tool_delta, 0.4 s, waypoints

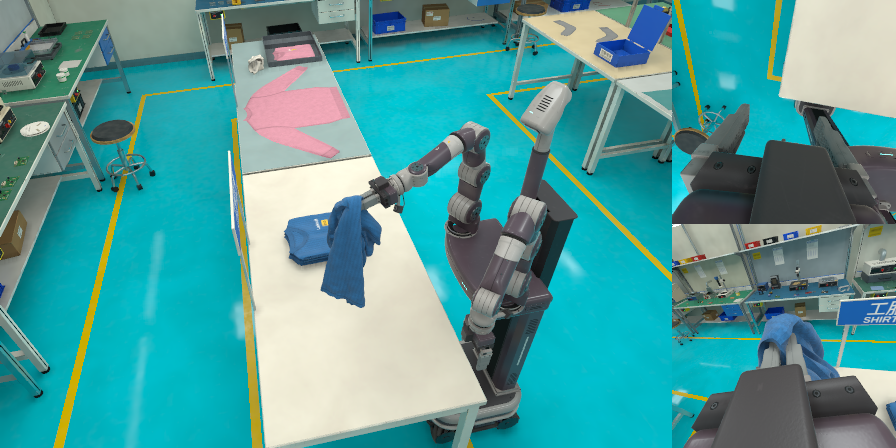R 22 920 1131, -88 18 -43, -44 -1 90, 11. L 353 1218 802, 0 100 0, -20 0 98, 94. Base. Camera 1536, -3 66 75, 100 4 0

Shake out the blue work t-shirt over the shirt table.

R593501483500499500495 L500500500500500500500 B500500500
